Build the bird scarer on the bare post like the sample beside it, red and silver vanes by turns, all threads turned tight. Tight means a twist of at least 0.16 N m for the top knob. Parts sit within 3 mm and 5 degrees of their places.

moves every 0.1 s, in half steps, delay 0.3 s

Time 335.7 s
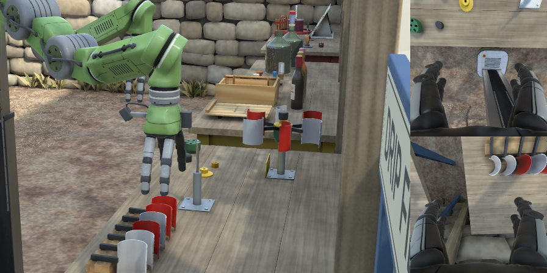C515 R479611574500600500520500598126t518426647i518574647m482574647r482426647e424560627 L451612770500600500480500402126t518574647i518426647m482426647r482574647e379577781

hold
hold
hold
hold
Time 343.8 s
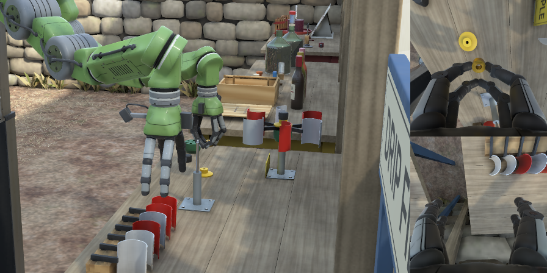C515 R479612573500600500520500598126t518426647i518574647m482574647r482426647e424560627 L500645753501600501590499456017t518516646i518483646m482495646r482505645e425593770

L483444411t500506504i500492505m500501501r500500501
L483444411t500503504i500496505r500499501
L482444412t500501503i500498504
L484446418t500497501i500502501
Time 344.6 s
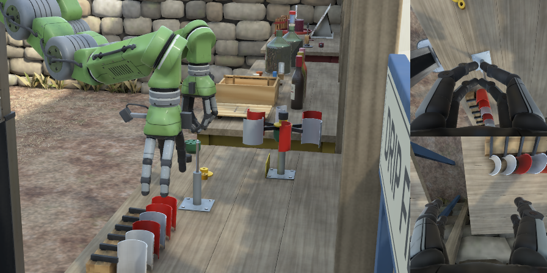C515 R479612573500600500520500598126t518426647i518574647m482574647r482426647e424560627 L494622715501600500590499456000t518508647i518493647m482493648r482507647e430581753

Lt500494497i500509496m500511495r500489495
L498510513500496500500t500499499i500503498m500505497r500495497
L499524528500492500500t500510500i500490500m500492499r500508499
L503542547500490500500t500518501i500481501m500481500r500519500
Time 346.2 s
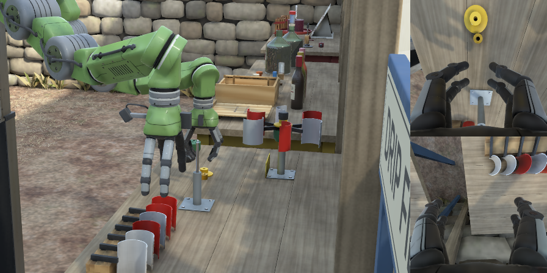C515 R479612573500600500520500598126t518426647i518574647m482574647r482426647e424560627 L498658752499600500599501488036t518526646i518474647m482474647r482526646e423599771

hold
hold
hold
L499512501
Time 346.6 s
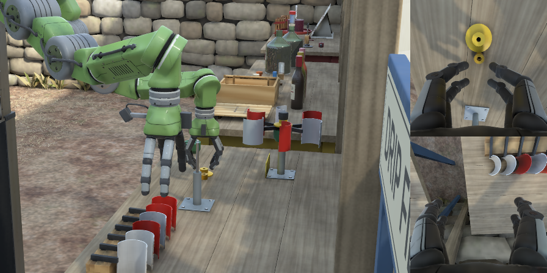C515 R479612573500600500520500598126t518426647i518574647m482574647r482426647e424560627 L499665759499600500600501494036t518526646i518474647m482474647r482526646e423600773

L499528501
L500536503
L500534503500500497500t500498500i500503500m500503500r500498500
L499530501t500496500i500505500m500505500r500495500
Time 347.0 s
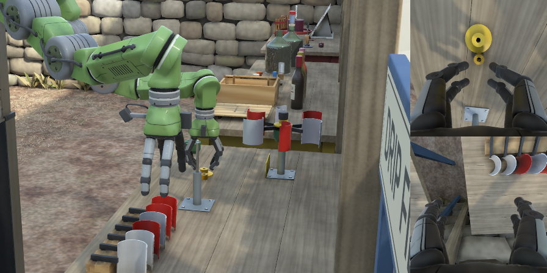C515 R479612573500600500520500598126t518426647i518574647m482574647r482426647e424560627 L499667758499600500600501494036t518526646i518474647m482474647r482526646e423600773

L497522500t500496500i500505500m500505500
L497512503t500496500i500505500m500505500r500495500
Lt500496500i500505500m500505500r500495500
Lt500496500i500505500m500505500r500495500
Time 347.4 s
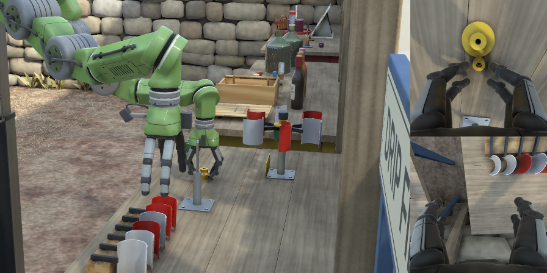C515 R479612573500600500520500598126t518426647i518574647m482574647r482426647e424560627 L499674758500600500600500494030t518523646i518477647m482477647r482523646e423601773

Lt500496500i500505500m500505500r500495500
Lt500501500i500501500m500505500r500495500
Lm500505500r500495500
Lm500506500r500495500
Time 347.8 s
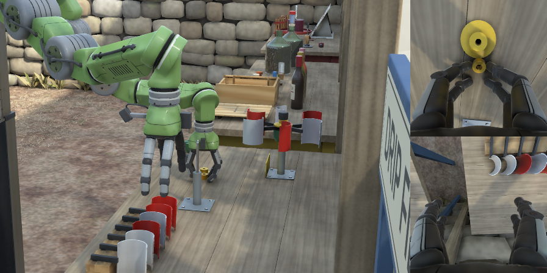C515 R479612573500600500520500598126t518426647i518574647m482574647r482426647e424560627 L499675759500600500600500494021t518519646i518482647m482483647r482518646e423601773

Lm500506500r500495500
Lm500506500r500495500
Lm500506499r500495500
Lr500495500
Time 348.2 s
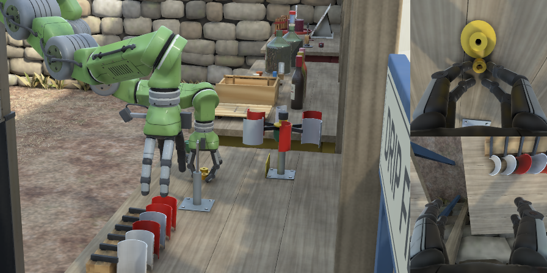C515 R479612573500600500520500598126t518426647i518574647m482574647r482426647e424560627 L499675759500600500600500494022t518520646i518482647m482489647r482512647e423601773

Lt500497499i500506498m500505498r500496498
L499496501t500490497i500516494m500513493r500487493
L499476501t500484494i500524490m500522488r500479488
L500452500t500483493i500524488m500524486r500477487
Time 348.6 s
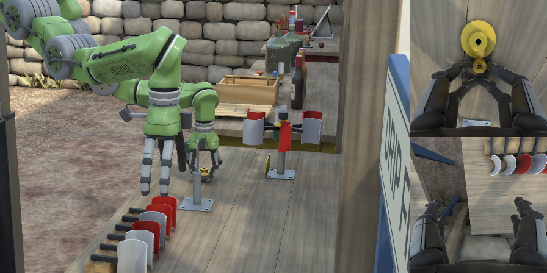C515 R479612573500600500520500598126t518426647i518574647m482574647r482426647e424560627 L499675759500600500600500494022t518520646i518482647m482494647r482508647e423601773

L499426496t500483493i500524489m500523487
L496410487
L496400476i500523489
L495402460
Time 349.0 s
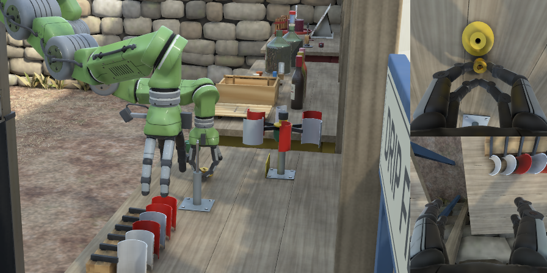C515 R479612573500600500520500598126t518426647i518574647m482574647r482426647e424560627 L499669758501600500600499494017t518519646i518485646m482496646r482506646e422600773

L494410445
L493418432
L492430419
L490440412
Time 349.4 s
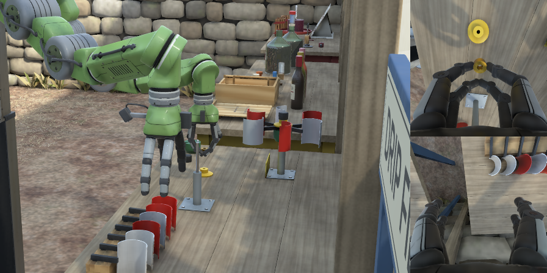C515 R479612573500600500520500598126t518426647i518574647m482574647r482426647e424560627 L498648751501600500600499494017t518519646i518485646m482496646r482506646e423596770

L492448408
L490452406
L489454405
L489454405
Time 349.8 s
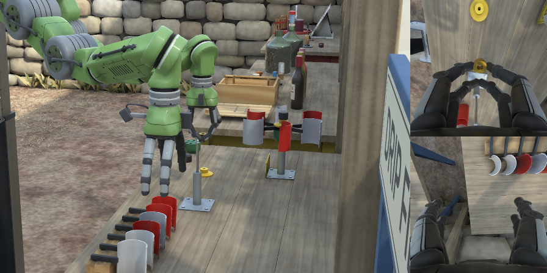C515 R479612573500600500520500598126t518426647i518574647m482574647r482426647e424560627 L497634733501600500600499494017t518519646i518485646m482496646r482506646e428589762

L490456409
L489464416
L491490442
L495514469
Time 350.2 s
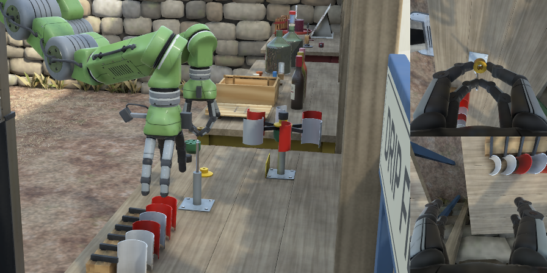C515 R479612573500600500520500598126t518426647i518574647m482574647r482426647e424560627 L495624712501600501600499494017t518519646i518485646m482496646r482506646e432582751

L497516489
hold
hold
hold
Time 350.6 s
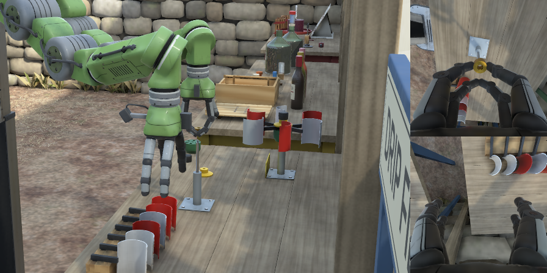C515 R479612573500600500520500598126t518426647i518574647m482574647r482426647e424561627 L494624701500600501600500494017t518519646i518485646m482496646r482506646e434581745

hold
hold
L494504506500500497500t500485494i500520491m500520489r500480489
L493510507t500486495i500518493m500518491r500482491
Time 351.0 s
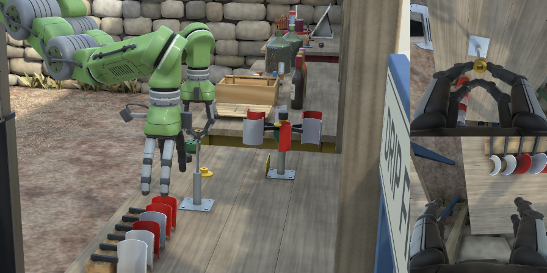C515 R479612573500600500520500598126t518426647i518574647m482574647r482426647e424560627 L494624701500600500600500494017t518519646i518485646m482496646r482506646e434581746

L493516507500500497500t500487495i500517493m500517491r500483491
L497518506t500488496i500516494m500516492r500484493
L497524503i500516494r500485493
L499528501t500489496i500515494m500515493
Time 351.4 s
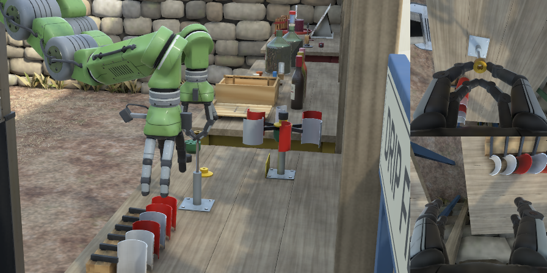C515 R479612573500600500520500598126t518426647i518574647m482574647r482426647e424560627 L493626701502600500600498494018t518519646i518485646m482496646r482506646e432583746

L497538503r500486493
L497544503
L497548503m500514493
L497548503i500514494
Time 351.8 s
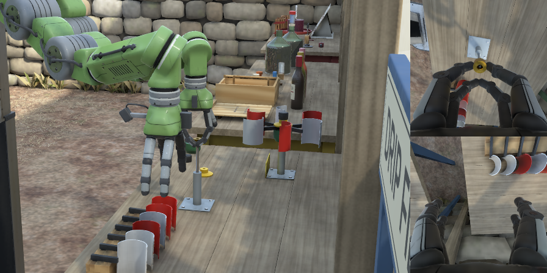C515 R479612573500600500520500598126t518426647i518574647m482574647r482426647e424560627 L493632701502600500600498494018t518519646i518485647m482495646r482506646e431586747

L497548503
L497546503
L499538504
L499528504
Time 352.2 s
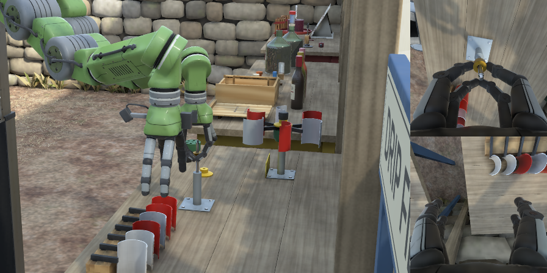C515 R479612573500600500520500598126t518426647i518574647m482574647r482426647e424561627 L493643701502600500600498494018t518519646i518485646m482496646r482506646e430589748

L497514503
hold
hold
hold
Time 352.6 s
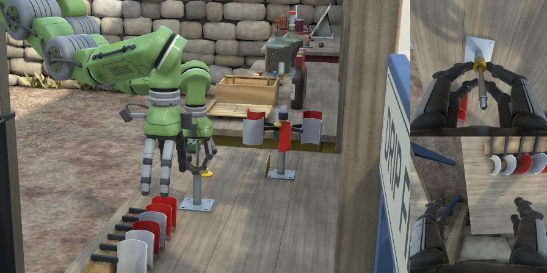C515 R479612573500600500520500598126t518426647i518574647m482574647r482426647e424561627 L493651701502600500600498494018t518519646i518485646m482496646r482506646e430591748

Lt500495498i500507498m500507497r500493497
Lt500501500i500501500m500501500r500499500
Li500499500m500499500r500501500
Lt500501500i500498500m500499500r500501500
L500500503t500501500i500498500m500498500r500502500
Lt500502500i500497500m500497500r500502500
Lt500508500i500493500m500488500r500512500
Lt500506500i500494500m500484500r500514500
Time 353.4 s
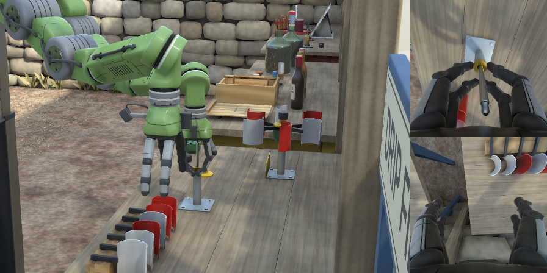C515 R479612573500600500520500598126t518426647i518574647m482574647r482426647e424560627 L493651701502600500600498494022t518521646i518483647m482494647r482508647e430591748

Lt500502500i500496500r500512500
Lt500498500m500492500
L497488506t500501500i500496500m500492500r500507500
L497470511i500496500
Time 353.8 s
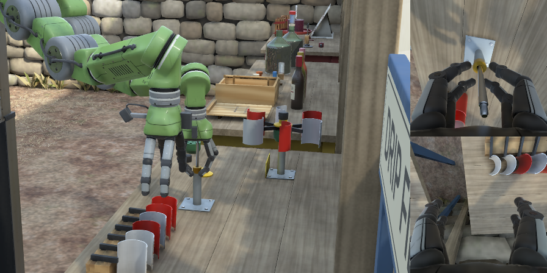C515 R479612573500600500520500598126t518426647i518574647m482574647r482426647e424560627 L493651701502600500600498494035t518527647i518477647m482482647r482519647e430591748

L497470534t500504500i500494500m500494500r500506500
L496488571t500508500i500490500m500491500r500510500
L494506597t500512500i500488500m500488500r500512500
L495510607i500490500r500510500
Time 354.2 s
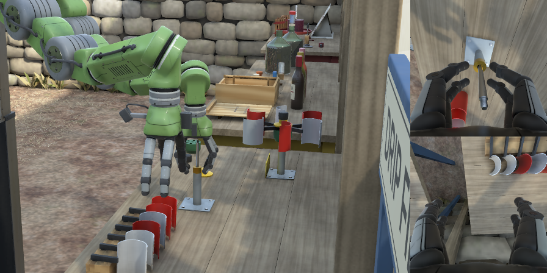C515 R479612573500600500520500598126t518426647i518574647m482574647r482426647e424560627 L493647703503600500600497494039t518528647i518473647m482473647r482527647e429591750

L495510610t500505500
L495512610501500501500
L494512609
L494512609
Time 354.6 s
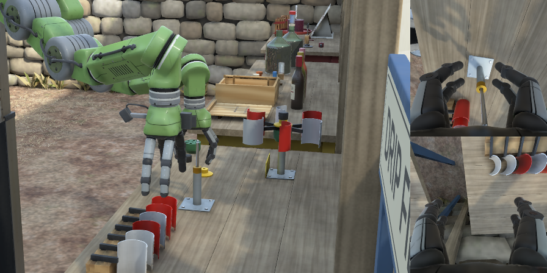C515 R479612573500600500520500598126t518426647i518574647m482574647r482426647e424560627 L493648723503600500600497494062t518539647i518462647m482462647r482538647e423597761

L495510610
L495512610501500501500
L495512610
L497512609
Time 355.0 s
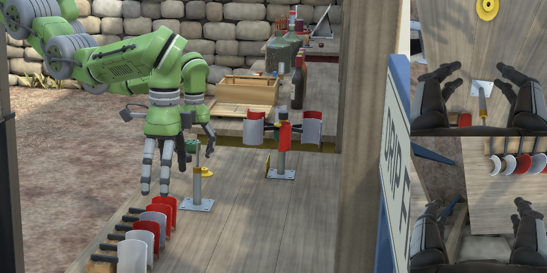C515 R479612573500600500520500598126t518426647i518574647m482574647r482426647e424560627 L492650746502600500600498494064t518540647i518460647m482460647r482540647e417600771

L497510609
L494510609
L494512609
L497512609
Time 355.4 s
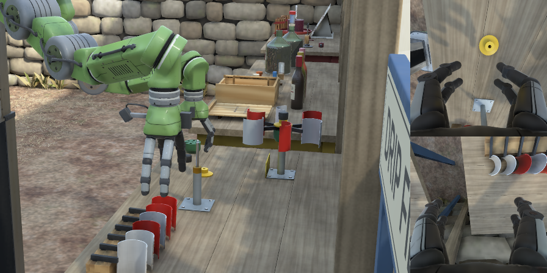C515 R479612573500600500520500598126t518426647i518574647m482574647r482426647e424560627 L491653769501600499600499494064t518540647i518460647m482460647r482540647e413601777

L497510609
L495510610501500501500
L495510610
L497510609
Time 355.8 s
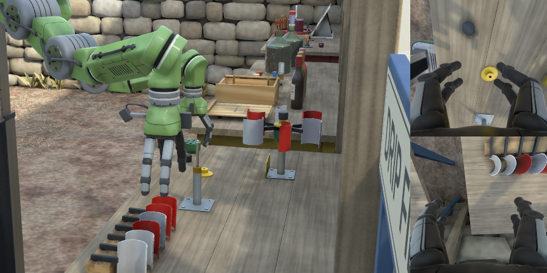C515 R479612573500600500520500598126t518426647i518574647m482574647r482426647e424560627 L490656793501600499600499494064t518540647i518460647m482460647r482540647e413601783

L495512607
L495510605
L496508590
L495506569
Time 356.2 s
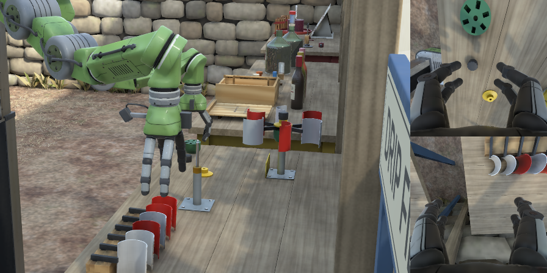C515 R479612573500600500520500598126t518426647i518574647m482574647r482426647e424560627 L489658816500600499600500494064t518540647i518460647m482460647r482540647e417600790

L496502542
L498500518
hold
hold
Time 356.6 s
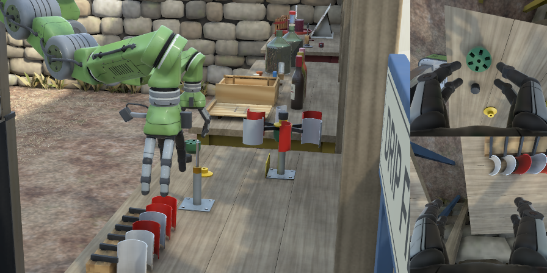C515 R479611573500600500520500598126t518426647i518574647m482574647r482426647e424560627 L488660833500600499600500494064t518540647i518460647m482460647r482540647e421598797

hold
hold
hold
L499500499
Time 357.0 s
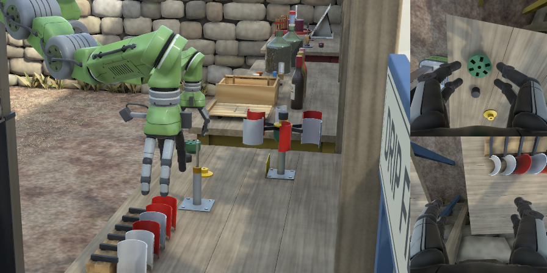C515 R479612573500600500520500598126t518426647i518574647m482574647r482426647e424560627 L488660835500600500600500494064t518540647i518460647m482460647r482540647e421598797

hold
hold
hold
L500514503
L500530503
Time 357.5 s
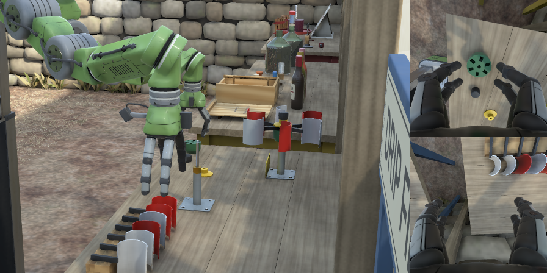C515 R479611573500600500520500598126t518426647i518574647m482574647r482426647e424560627 L488660834500600500600500494064t518540647i518460647m482460647r482540647e421598797

L500540503
L500540503t500497500i500503500m500503500r500497500
L499534501t500491500i500508500m500508500r500492500
L497526500500500500500t500488500i500512500m500512500r500488500
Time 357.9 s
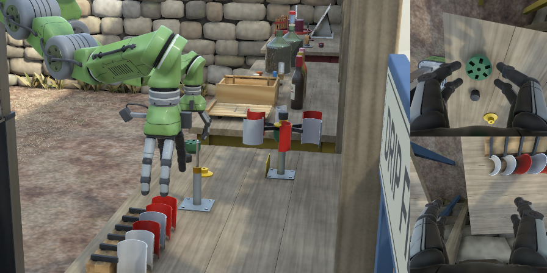C515 R479611573500600500520500598126t518426647i518574647m482574647r482426647e424560627 L489666835500600500600500494064t518540647i518460647m482460647r482540647e421598797

L497512500t500488500i500512500m500512500r500488500
Lt500498499i500504499m500503499r500497499
Lt500491497i500514496m500514496r500487496
L499500501t500482494i500526491m500527491r500475491
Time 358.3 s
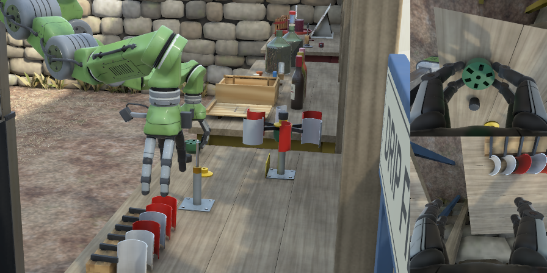C515 R479611573500600500520500598126t518426647i518574647m482574647r482426647e424560627 L489671835500600500600500494045t518530647i518469647m482469647r482530647e422599797

Lt500477492i500532488m500532488r500468488
hold
hold
Rt500505500i500495500m500495500r500505500 L497476500r500470489
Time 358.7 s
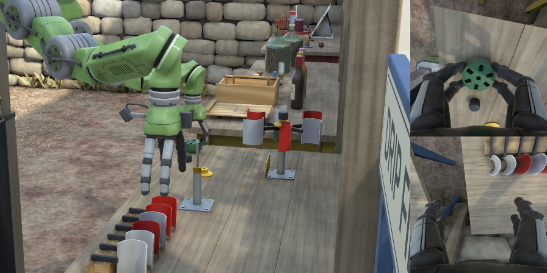C515 R479611573500600500520500598126t518426647i518574647m482574647r482426647e424560627 L489672835500600500600500494041t519529646i518471646m482471646r482529646e422599797

Rt500511500i500489500m500489500r500511500 L499454493
Rt500511500i500489500m500489500r500511500 L501442466
Rt500509499i500489499m500489499r500511499 L501444438500498500500
Rt500507500i500489500m500489500r500511500 L502450415
Rt500505500i500489500m500489500r500511500 L502458404
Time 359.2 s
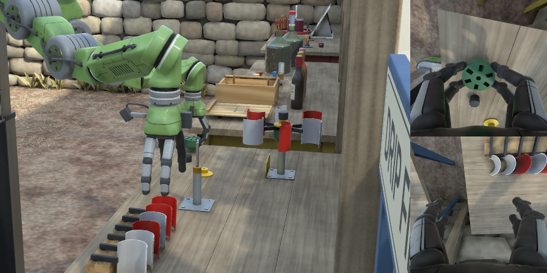C515 R479611573500600500520500598115t518434647i518565647m482565647r482435647e424560627 L489666833500600500600500494041t519528646i518471646m482471646r482529646e420599796

Rt500506500i500488500m500488500r500512500 L502462398499498501500
Rt500507500i500489500m500489500r500511500 L502462398
Rt500508500i500489500m500489500r500511500 L502464401
Rt500508500i500495500m500495500r500505500 L502464401
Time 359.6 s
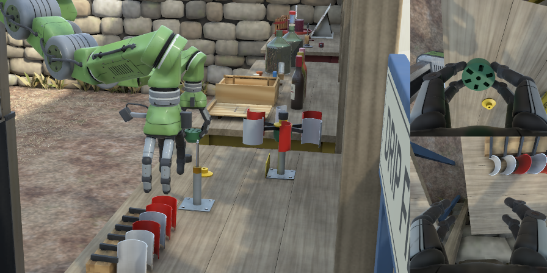C515 R479612573500600500520500598093t518443647i518552647m482552647r482448647e424560627 L490655815501600501600499495041t519528646i518471646m482471646r482529646e416599788

Rt500509500i500495500m500495500r500505500 L502464401499498501500
Rt500509500 L503462400
Rt500501500i500492499m500492499r500508499 L503462400
Rt500512499i500477496m500477496r500523496 L502462401497498500500
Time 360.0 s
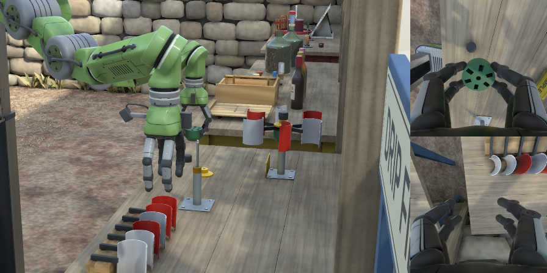C515 R479612573500600500520500598073t518453647i518542647m482542647r482458647e424560627 L491648793500600501600500496041t519528646i518471646m482471646r482529646e415598782

Rt500502500i500498500m500498500r500502500 L502464401
Ri500507501m500507501r500493501 L503462402
L502462404499498501500
Rt500499500 L503462402
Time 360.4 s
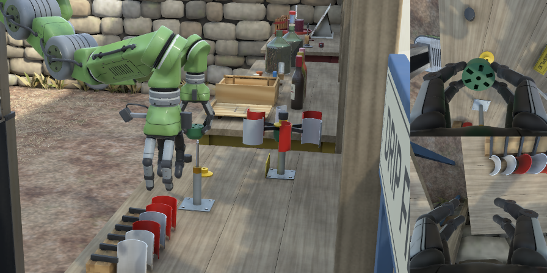C515 R479612573500600500520500598049t518463646i518527645m482527645r482473645e424560627 L492640771500600500600500498041t519528646i518471646m482471646r482529646e417596776

L502462401
Re501496499 L503462402499498499500e526468461
L502462404e528462457
Re503494500 L500460402e529460455
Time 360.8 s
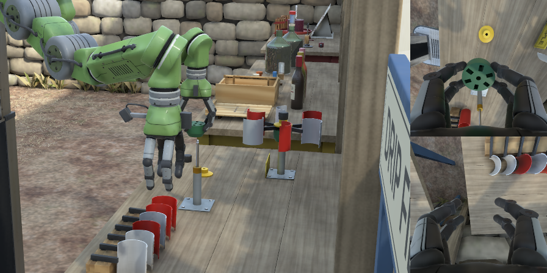C515 R479612573500600500520500598061t518461647i518538647m482538647r482462647e424560627 L493632750500600500600500499041t519528646i518471646m482471646r482529646e422592769

Re503498500 L500460402e529458452
L502462404497498500500e529460450
L503464408
L503470414
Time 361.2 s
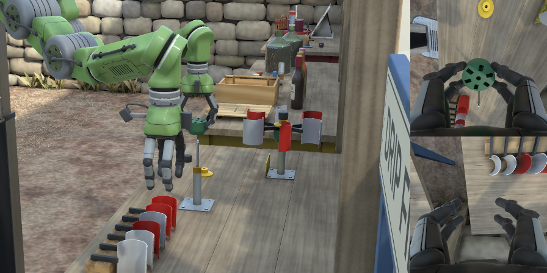C515 R479612573500600500520500598062t518461647i518539647m482539647r482461647e424560627 L493624728500600501600500500041t519528646i518471646m482471646r482529646e428583759

L500494439
L498516469
L497518491
hold
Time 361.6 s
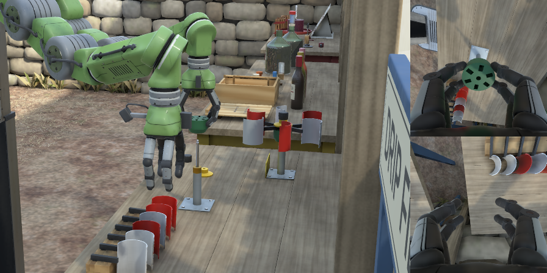C515 R479612573500600500520500598062t518461647i518539647m482539647r482461647e424560627 L494618708500600500600500501041t519528646i518471646m482471646r482529646e433577749

hold
hold
hold
hold
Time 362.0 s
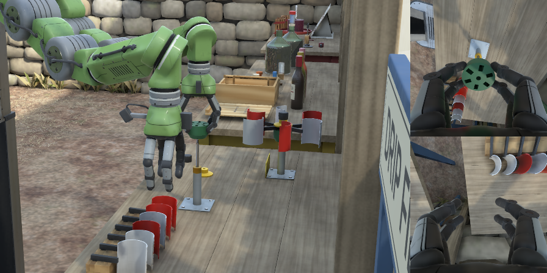C515 R479612573500600500520500598062t518461647i518539647m482539647r482461647e424560627 L494621705500600500600500501041t519528646i518471646m482471646r482529646e433579748

R496496504 L499498504
R493494507 Li501530488m501531488r501470489
L497498506i501530488m501531488r501470489
Li501530489m501531489r501470489
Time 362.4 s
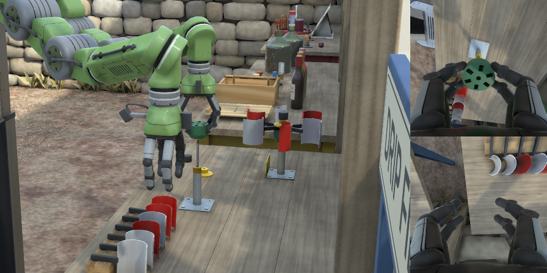C515 R479612573500600500520500598062t518461647i518539647m482539647r482461647e424560627 L494621705500600500600500500041t519528646i518471646m482471646r482529646e433579748

Li501530489m501531489r501470489
Li501530489m501531489r501470489
Lt499480494i501528490m501528490r501472490
L496502501500502500500t499482495i502526492m502526492r502475492
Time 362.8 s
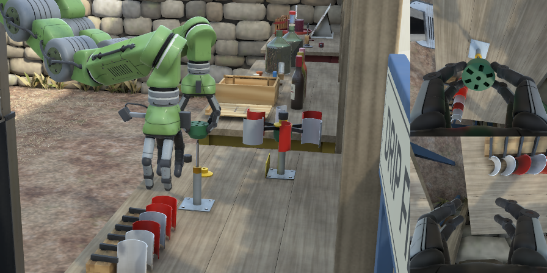C515 R478611573500600500520500598062t518461647i518539647m482539647r482461647e424561627 L494621706500600500600500501041t519528646i518471646m482471646r482529646e433579749

L496508501t499483495i502524492m502525492r502476492
L497514503501502501500t499484495i502523493m502524492r502477493
L497518503i502523493m502523493r502478493
L497522503i502522493m502523493r502478493
L497526503t499485496i502522494m502522494r502478494
